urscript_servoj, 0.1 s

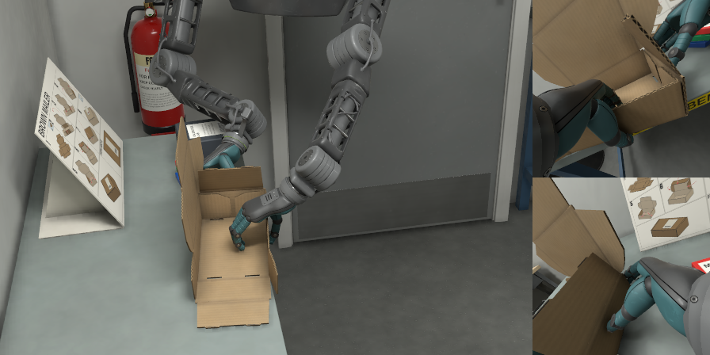R joints 31 8 -60 82 -29 -72 154, 631 11 876, 75 44 -50, 45 -89 -11, 88, tips 12 -1 126, 21 103 125, 4 101 125, -12 94 122. L joints 63 5 -41 13 90 -58 -78, 711 120 831, 1 -19 -98, -48 86 -17, 53, tips 15 -12 124, 21 -82 125, 4 -78 123, -13 -82 121. Torso joints 382. Base. Camera 2157 675 1897, -81 -29 -51, -31 95 -5
servoj([0.5432, 0.1419, -1.0468, 1.4349, -0.5075, -1.2538, 2.6795]) # right
rq_move(21) # right
set_thumb([0.012, -0.001, 0.126]) # right
set_index([0.021, 0.103, 0.125]) # right
set_middle([0.004, 0.101, 0.125]) # right
set_ring([-0.012, 0.094, 0.122]) # right
servoj([1.1020, 0.0839, -0.7158, 0.2197, 1.5704, -1.0152, -1.3576]) # left
rq_move(115) # left
set_thumb([0.015, -0.012, 0.124]) # left
set_index([0.021, -0.082, 0.125]) # left
set_middle([0.004, -0.078, 0.123]) # left
set_ring([-0.013, -0.082, 0.121]) # left
set_torso([0.382])
set_base([0.000, 0.000, 0.0000])

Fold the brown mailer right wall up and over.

servoj([0.5586, 0.0998, -1.0544, 1.3935, -0.5135, -1.3037, 2.7147]) # right
rq_move(123) # right
set_thumb([0.016, 0.022, 0.128]) # right
set_index([0.021, 0.085, 0.128]) # right
set_middle([0.004, 0.090, 0.126]) # right
servoj([1.0229, 0.1584, -0.8133, 0.3997, 1.5697, -1.0033, -1.2166]) # left
rq_move(105) # left
set_thumb([0.016, -0.016, 0.124]) # left
set_index([0.021, -0.081, 0.126]) # left
set_middle([0.002, -0.093, 0.129]) # left
set_ring([-0.013, -0.081, 0.121]) # left
set_torso([0.381])
set_base([0.000, 0.000, 0.0004])
